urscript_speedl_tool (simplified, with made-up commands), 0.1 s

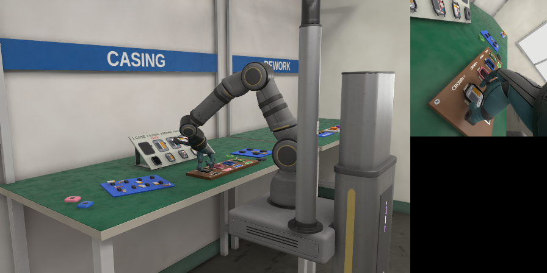R -2 345 1352, 1 100 0, 64 -1 76, 25, tips 14 13 91, 13 65 92, 5 37 62. Base. Camera 364, 0 15 99, 100 2 0

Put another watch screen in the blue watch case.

speedl(in_tool([-0.002, 0.004, -0.034, 0.00, 0.00, 0.00]), a=5)
rq_move(169)
set_thumb([0.001, -0.009, -0.001])
set_index([0.002, 0.012, 0.000])
set_middle([0.000, 0.000, 0.000])
set_base([0.000, 0.000, 0.00])
